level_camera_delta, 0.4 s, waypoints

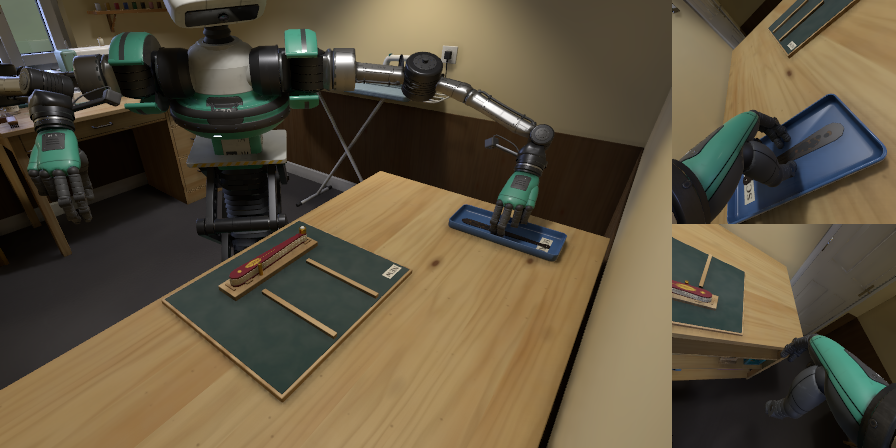R -473 335 622, 0 100 0, 36 0 -93, 73, tips 15 3 124, 24 90 126, 6 91 126, -10 41 65, -22 39 60. L 395 490 775, -1 100 1, 59 -1 81, 29, tips 15 -26 124, 24 -72 125, 6 -68 125, -10 -40 65, -21 -39 58. Base. Camera 508, 0 52 85, 100 1 0

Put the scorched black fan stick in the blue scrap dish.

R500500500t500500500i500500500m500500500r500500500l500499500 L499478501500500500505t500504501i500500500m500496500r500500501l500500501 B500500500
